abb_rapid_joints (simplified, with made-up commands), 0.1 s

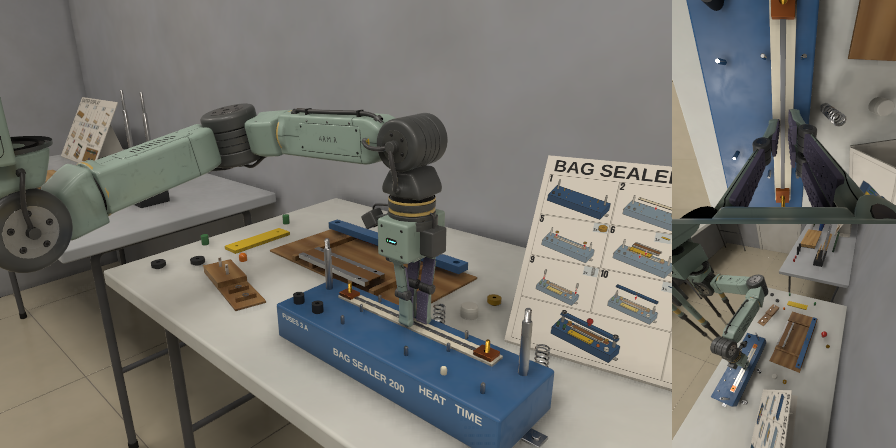R joints -7 100 86 96 -100 -92 1, 623 -351 81, 0 0 -100, 100 0 0, 11. Torso joints 604. Base. Camera 83 -788 462, 64 70 -33, 73 -68 -4
MoveAbsJ [-7.0,99.8,86.5,95.6,-100.0,-92.4,0.6], v10, fine, tool0;
g_MoveTo 10.9;
Set_torso [603.5];
Set_base [0.0,0.0,0.0];

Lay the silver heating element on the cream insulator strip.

MoveAbsJ [-7.6,101.3,85.9,96.0,-101.6,-92.8,0.2], v60, fine, tool0;
g_MoveTo 10.4;
Set_base [-0.2,0.0,0.0];
